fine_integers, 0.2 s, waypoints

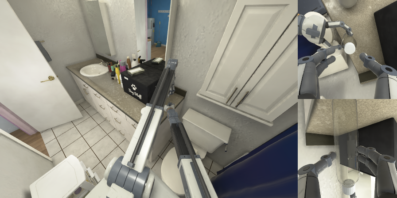R 661 386 126, 69 63 -36, -67 74 0, 48, tips 0 -34 145, 12 30 146, -12 32 146. L 672 391 260, 0 0 -100, 46 89 0, 54, tips 0 36 145, 12 -35 147, -12 -35 147. Camera 26 57 790, 57 49 -66, 65 -76 0
66149,38559,12616,-7107,18362,4827,4850,0,-3422,14490,1152,3031,14615,-1151,3245,14649,67199,39080,26015,-7438,-30518,61,5439,0,3625,14529,1152,-3524,14667,-1151,-3524,14667

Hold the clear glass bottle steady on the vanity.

66176,38575,12344,-7101,18350,4835,3385,0,-1008,13807,1152,1326,14161,-1152,1154,14143,67159,39079,26039,-7439,-30520,58,5435,0,3658,14490,1152,-3488,14722,-1152,-3488,14722
